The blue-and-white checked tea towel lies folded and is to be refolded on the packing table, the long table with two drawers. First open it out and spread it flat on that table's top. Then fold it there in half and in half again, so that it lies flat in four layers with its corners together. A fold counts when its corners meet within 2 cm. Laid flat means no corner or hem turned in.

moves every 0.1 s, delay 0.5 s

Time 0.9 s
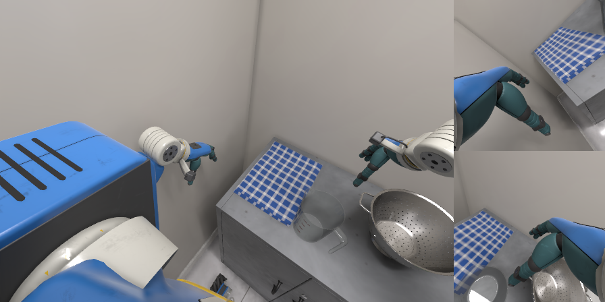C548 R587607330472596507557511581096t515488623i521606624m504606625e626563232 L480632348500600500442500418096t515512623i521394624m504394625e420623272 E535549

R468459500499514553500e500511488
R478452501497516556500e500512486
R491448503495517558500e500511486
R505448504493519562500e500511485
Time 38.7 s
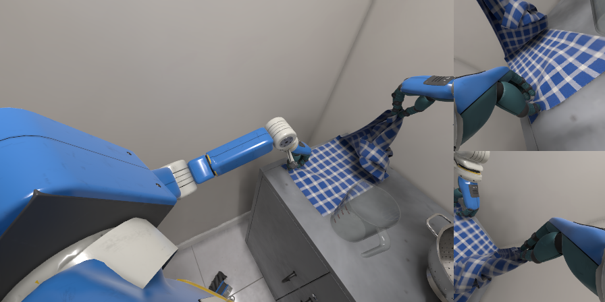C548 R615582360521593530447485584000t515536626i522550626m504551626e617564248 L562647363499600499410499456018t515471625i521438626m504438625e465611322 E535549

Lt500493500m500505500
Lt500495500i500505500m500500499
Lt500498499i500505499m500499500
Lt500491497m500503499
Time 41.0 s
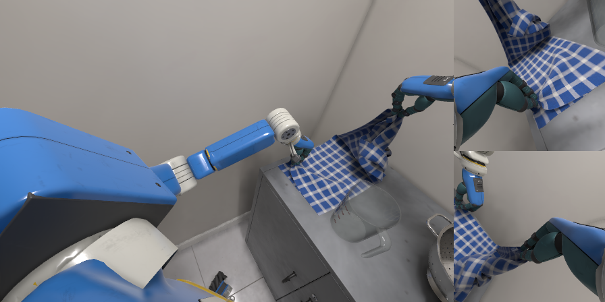C549 R615582360521593530447485584000t515536626i522550626m504551626e617564248 L561638362498600499410498456000t515461625i521448626m505448625e464609323 E535549

L499496499
hold
hold
hold
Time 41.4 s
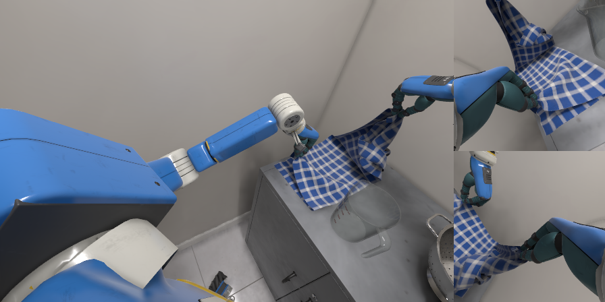C549 R615582360521593530447485584000t515536626i522550626m504551626e617564248 L561627361498600499410498456000t515461625i521448626m505449625e465606327 E535549

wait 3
R499497499 L499498499
R499492498501499499500 L499493499
R499485496501498498500e502491500 L499485499
R498474494501497498500e503485501 L500474499
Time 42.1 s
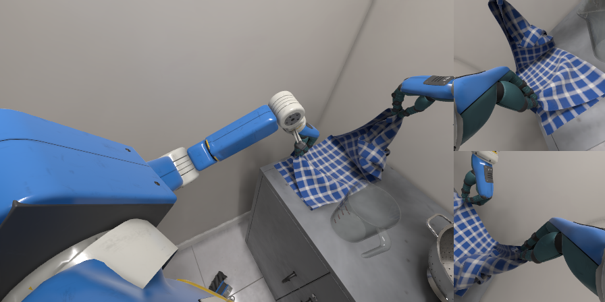C549 R615582360521593530447485584000t515536626i522550626m504551626e617564248 L561626361498600499410498456000t515461625i521448626m505449625e466606327 E535549

R497464493501495497500 L500464499
R497454492501494496500 L499456499
R498447491501493495500 L499449499
R497445490501493495500 L499447499
R497445489501493495500 L499446499
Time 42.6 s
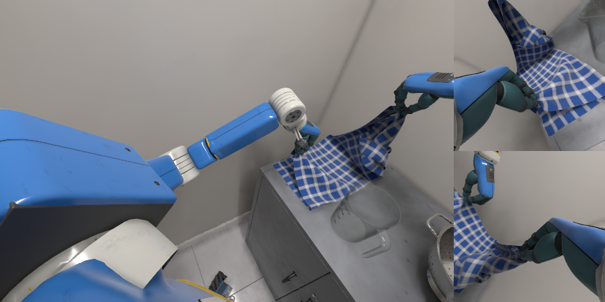C549 R615579359522592531446485583000t515536626i522550626m504551626e618563247 L561623361498600499410498456000t515461625i521448626m505449625e466605328 E535549

R498447489501494495500 L498445498501501500500
R499451488500494496500 L496446497502501499500
R500456486500493496500 L493446497502501499500
R500460485499493496500 L491446496503501498500
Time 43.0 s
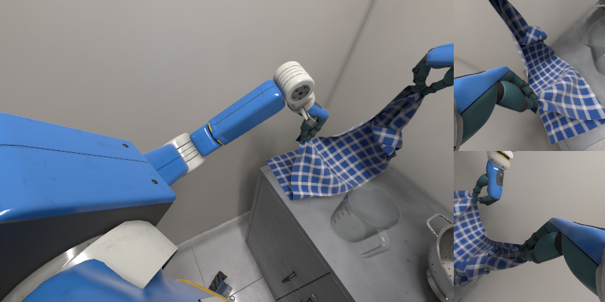C549 R615561357525590535438487577000t515536626i522550626m504551626e619554248 L561605361498600499410498456000t515461625i521448626m505449625e470599333 E535549

R501462484499493496500 L489445495504502497500e498466516
R501463483498493496500 L488445494505502497500e488459519
R501465482498493497500 L487445494505503497500e484452519
R500465482498494497500 L487445494504503497500e485453515
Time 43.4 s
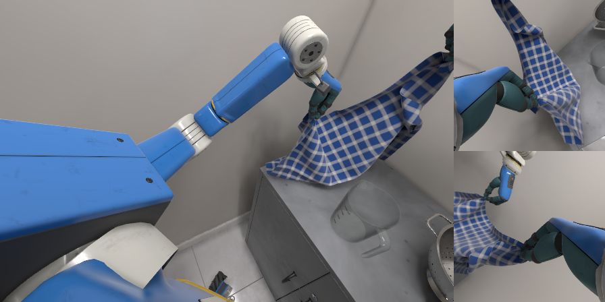C549 R614540353527589538430491571000t515536626i522550626m504551626e618543250 L560583361499600501410500457000t515461625i521448626m505449625e475588339 E535549

R501465482499494496500 L487445494504502497500e484452512
R502465482499493496500 L487445494504502496500e490457508
R502466483498493496500e488472501 L488445494504502496500e492460505
R501466483498493496500 L488446494504502497500
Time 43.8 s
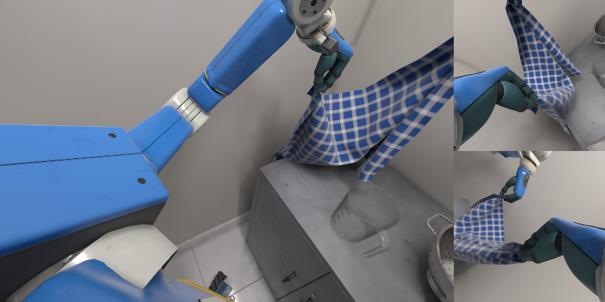C549 R615525346528588539423496564000t515536626i522550626m504551626e616533250 L556562359503600507409505459000t515461625i521448626m505449625e474574345 E535549

R502465482498494496500 L488445495505502497500e495460500
R502467481498494497500 L487447494505503497500e491458498
R505470478499493496500 L486451496505503497500e489462497
R508475473499492495500 L485456497504503497500
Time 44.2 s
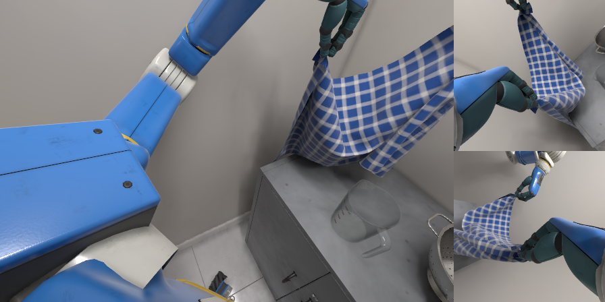C549 R616511340528587540417501556000t515536626i522550626m504551626e614523250 L551539357508599512408512463000t515461625i521448626m505449625e468555350 E535549

R515483467498492495500 L485466499503503498500
R521490461498491494500 L485473501503504499500
R526495456498491494500 L486480503503504499500
R528499453498490494500 L485483503503504499500e487490498
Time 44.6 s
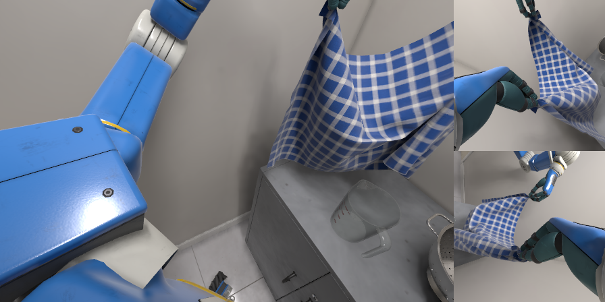C549 R617498333528587540413506548000t515536626i522550626m504551626e608511250 L547518356512598518407518467000t515461625i521448626m505449625e465539350 E535549

R529500450498490493500e514496469 L484485504503504500500e482489497
R527499450498490493500e511489462 L482484504503504500500e485490497
R526498450498490493500e506483459 L482484503503505500500
R525498453498490494500e500481463 L482484502503505500500
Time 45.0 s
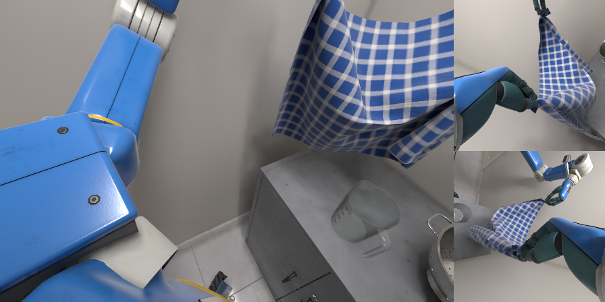C549 R625492320530585542408514537000t515536626i522550626m504551626e608505246 L541505357516596522406522473000t515461625i521448626m505449625e463530349 E535549

R523499458498492494500e496481469 L485487503503504500500
R520500465498493495500e492482476 L487489504502503500500
R515500474498495496500e491485485 L490492504502502500500
R510499482499496498500e493488492 L492493502
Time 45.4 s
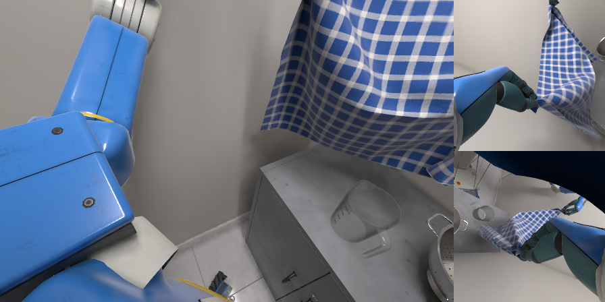C549 R636492301532584544406524523000t515536626i522550626m504551626e613503233 L534499359518595525405523479000t515461625i521448626m505449625e457526348 E535549

R505499490e495494499 L495496501
L497498500500501500500
hold
hold
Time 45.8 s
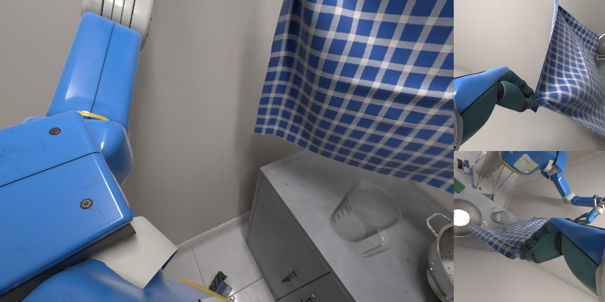C548 R646492285533582547406531511000t515536626i522550626m504551626e613496220 L529495361519594527404524485000t515461625i521448626m505449625e454524348 E535549

hold
hold
hold
hold
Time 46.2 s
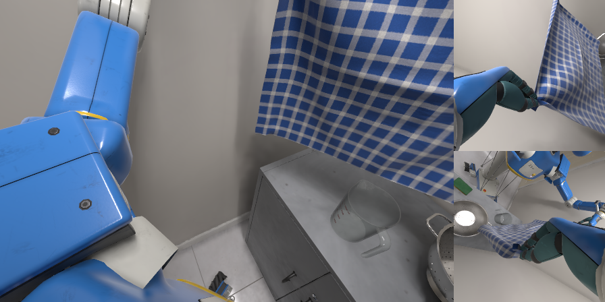C548 R648492282532582547406532509000t515536626i522550626m504551626e611493217 L528494361519594528404524487000t515461625i521448626m505448625e454524348 E535549

hold
R499499499500500499500
E491498
E473495
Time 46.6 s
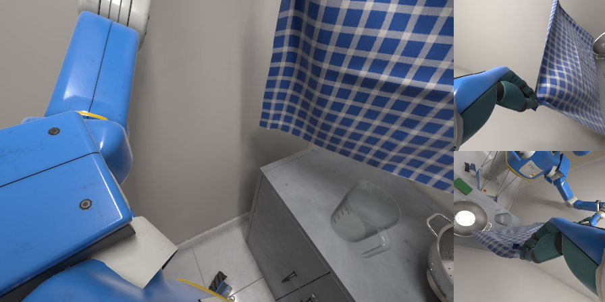C548 R648492282533582547406532509000t515536626i522550626m504551626e611493217 L528494361519594528404524487000t515461625i521448626m505448625e454524347 E535549

E448490
E420484
E393479
E368474
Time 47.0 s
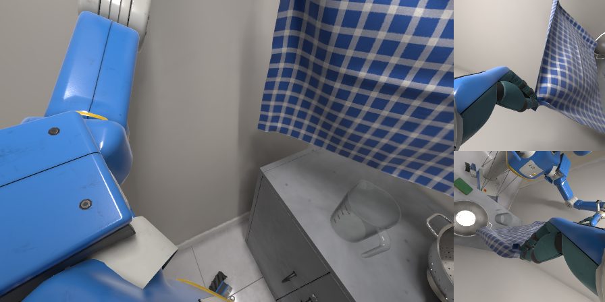C548 R648493282533582547406533509000t515536626i522550626m504551626e611493217 L528494361519594528404524487000t515461625i521448626m505448625e454524347 E535549

R499499498 E349471
E334468
E325466
E322465
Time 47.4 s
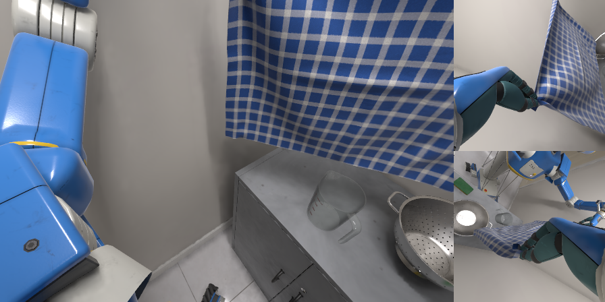C546 R633493313522582553407533487000t515536626i522550626m504551626e611494242 L498495364513594531409524465000t515461625i521448626m505448625e429524333 E522546

L500498498 E324465
E333467
E347470
E368474
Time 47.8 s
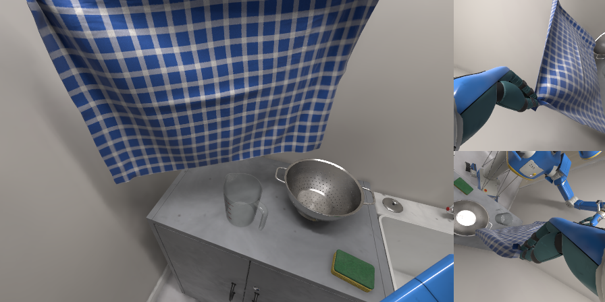C539 R558496375486582556432533434000t515536626i522550626m504551626e583496304 L420497335492594533447524418000t515461625i521448626m505448625e382527270 E486539

E392479
E419484
E449490
hold
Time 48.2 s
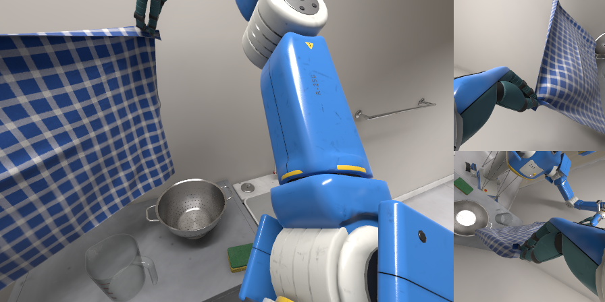C530 R446499375452582532494533406000t515536626i522550626m504551626e512499339 L370500252472594519516524404000t515461625i521448626m505448625e386530179 E444531

hold
hold
hold
hold
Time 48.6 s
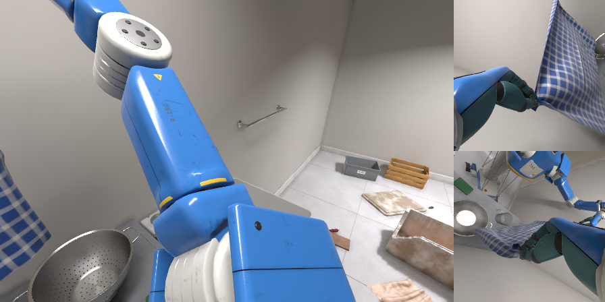C525 R387501336443582508536533413000t515536626i522550626m504551626e462501333 L372502192466594504556524421000t515461625i521448626m505448625e419532133 E418526

hold
hold
hold
hold
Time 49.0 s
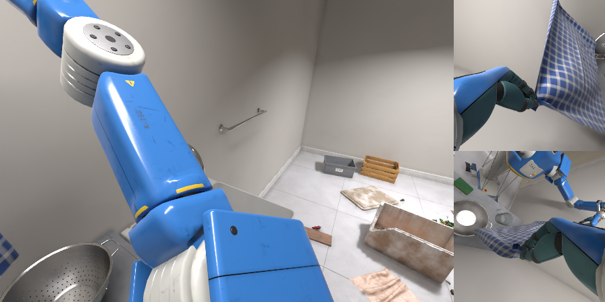C525 R381501329443582504541533415000t515536626i522550626m504551626e456502330 L375502185466594502561524424000t515461625i521448626m505448625e425532128 E414525

hold
B499499497
B497497491
B494495483
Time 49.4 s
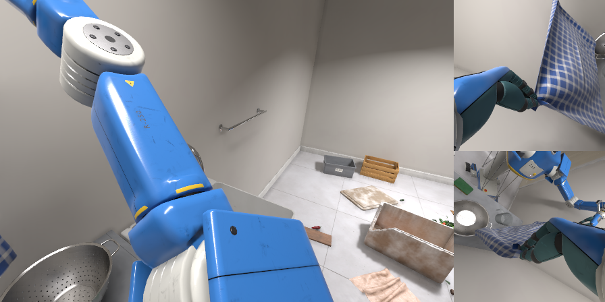C525 R381501329443582504541533415000t515536626i522550626m504551626e456502330 L375502185466594502561524424000t515461625i521448626m505448625e425532128 E414525

B491493475
B489491467
B486489460
B484487452
B481486446
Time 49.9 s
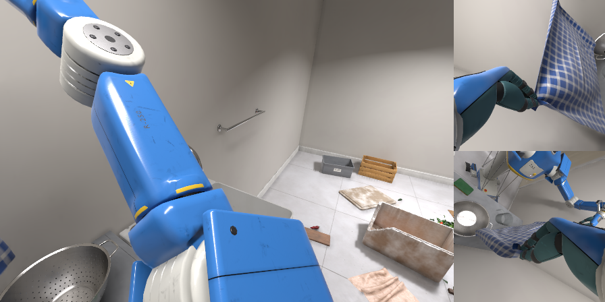C525 R381501329443582504541533415000t515536626i522550626m504551626e456502331 L375503185466594503561524424000t515461625i521448626m505448625e425532129 E414525

B479484439
B477483434
B475482428
B474481425
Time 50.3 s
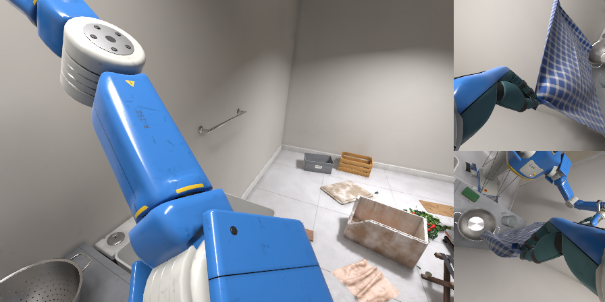C524 R381501329443582505541533415000t515536626i522550626m504551626e457502331 L375503185466594503561524424000t515461625i521448626m505448625e425532129 E414525

B473480421
B472479419
B470479416
B470478415
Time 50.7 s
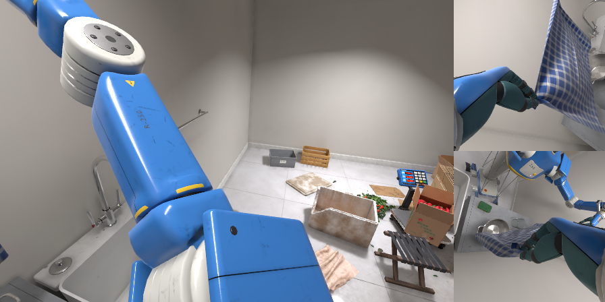C525 R381501329443582504541533415000t515536626i522550625m504551626e457502331 L375503185466594502561524424000t515461625i521448626m505448625e425532129 E414525

B469478413
B469478412
B470478414
B471479417
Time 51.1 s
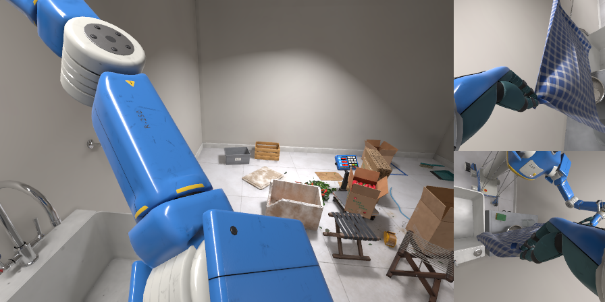C525 R381501329443582504541533415000t515536626i522549625m504551626e457502330 L375502185466594502561524424000t515460625i521448626m505448625e425532128 E414525

B472479419
B472480421
B474481426
B475482428
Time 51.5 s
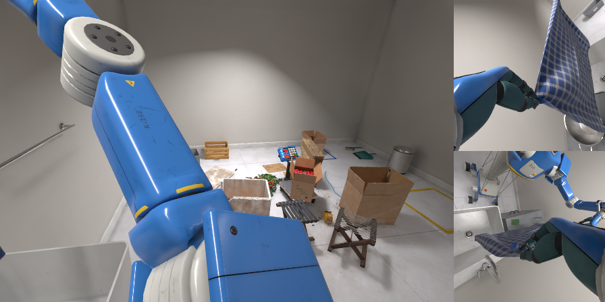C525 R381501329443582504541533415000t514536626i522549625m504551626e457502330 L375502185466594502561523424000t515460625i521448626m505448625e425532128 E414525

B477483433
B479484440
B482486447
B484488453
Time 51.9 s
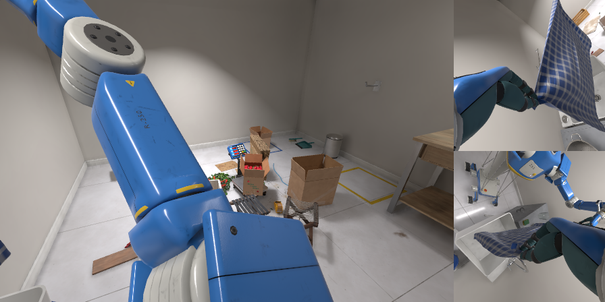C525 R381501328443582504541533415000t514536626i522549625m504551626e456502329 L375502185466594502561523424000t516460625i521448626m505448625e425532127 E414525

B486490460
B489491468
B492493475
B495496484
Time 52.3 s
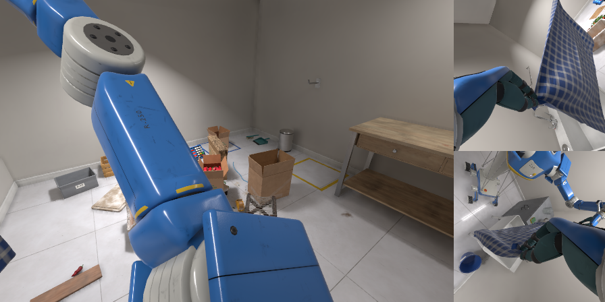C525 R381501328443582504541533415000t514536626i522549625m504551626e456502329 L375502184466594502561524424000t516460625i521448626m505448625e424532127 E414525

B497498492
hold
hold
hold
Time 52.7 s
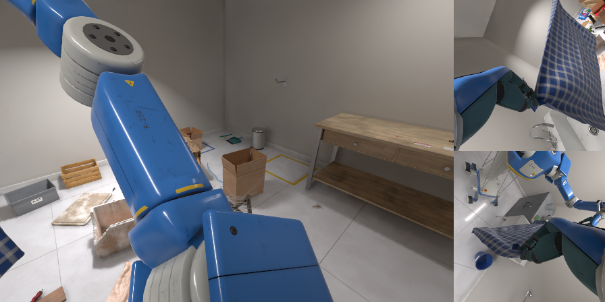C525 R380501328443582504541533415000t514536626i522549625m504551626e455502329 L375502184466594502561524424000t516460625i521448626m505448625e424532127 E414525

hold
hold
R503499500
hold
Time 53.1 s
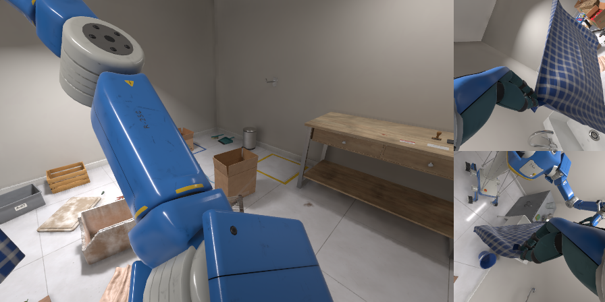C525 R380501328443582504541533415000t514536626i522549625m504551626e455502329 L374502184466594502561524424000t516460625i521448626m505448625e424532127 E414525

hold
hold
hold
hold
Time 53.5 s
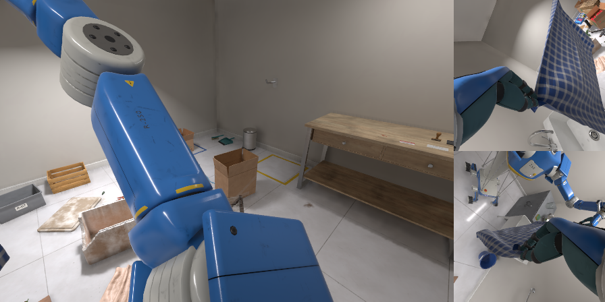C525 R381501329443582504541533415000t514536626i522549625m504551626e456502330 L375502185466594502561524424000t516460625i521448626m505448625e425532129 E414525

hold
R502498500
hold
hold
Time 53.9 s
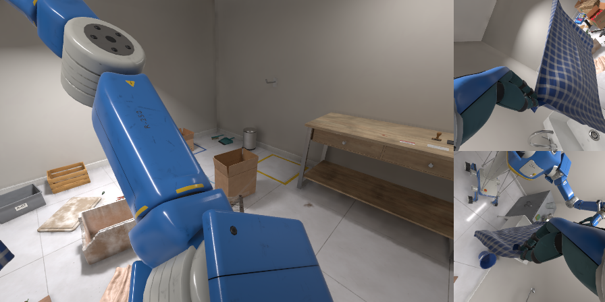C525 R381501328443582504541533415000t514536626i522549625m504551626e456502330 L375502185466594502561524424000t516460625i521448626m505448625e425532128 E414525

hold
hold
hold
hold
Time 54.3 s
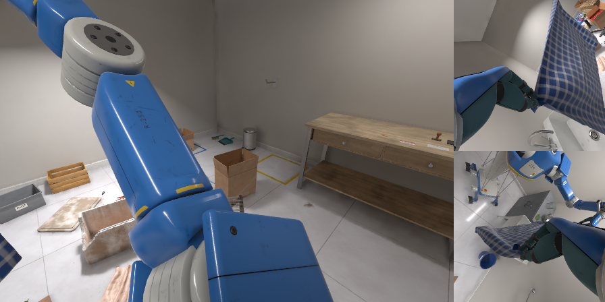C525 R381501328443582504541533415000t514536626i522549625m504551626e456502330 L375502185466594502561524424000t516460625i521448626m505448625e425532128 E414525

hold
hold
hold
hold
